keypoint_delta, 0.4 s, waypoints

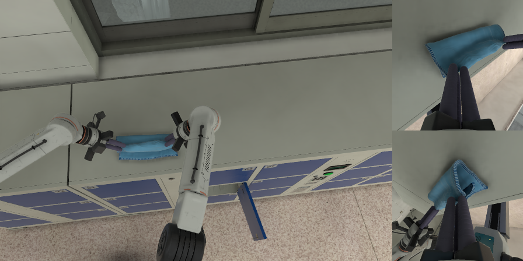R -110 1083 390, -56 83 -1, 83 56 6, 9. L -292 1087 374, 56 83 5, 83 -56 3, 9. Camera 2153, 0 93 37, 100 0 0

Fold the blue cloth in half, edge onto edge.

R503503488504502495489493493 L499503487499500495507496494
